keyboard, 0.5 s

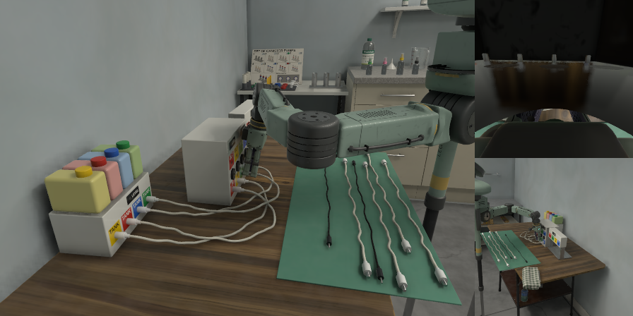R 28 425 951, -20 98 5, 23 0 97, 14. Base. Camera 1229, -1 37 93, 100 4 0

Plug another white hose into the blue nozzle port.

> d1 r5 z11
